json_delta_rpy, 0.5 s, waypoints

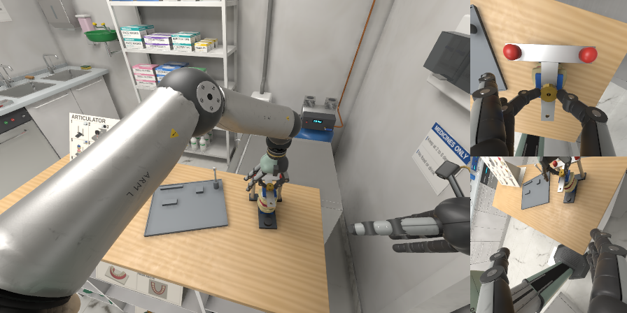R 393 -187 364, 20 64 -74, 42 -74 -52, 126, tips 0 -75 145, 23 74 147, 0 74 147, -23 74 147. L 665 18 155, 3 2 -100, 16 -99 -2, 23, tips 0 22 144, 23 -88 140, 0 -19 145, -23 -78 145. Base. Camera 139 18 696, 76 19 -62, 24 -97 0

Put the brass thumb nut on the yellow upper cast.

{"right": {"position": {"x": -0.6, "y": 0.1, "z": 0.3}}, "left": {"position": {"x": 0.4, "y": -1.0, "z": 1.9}, "rotation": {"roll": -1.4, "pitch": 2.4, "yaw": 17.1}, "grip": 0.25, "thumb": {"thumb_x": 0.0, "thumb_y": 5.2, "thumb_z": 0.2}, "index": {"index_x": 0.0, "index_y": -2.3, "index_z": -1.6}, "middle": {"middle_x": 0.0, "middle_y": -4.7, "middle_z": 0.2}, "ring": {"ring_x": 0.0, "ring_y": -3.3, "ring_z": -1.4}}, "base": {"forward": 0.1, "left": 0.0, "turn_left": 0.0}}
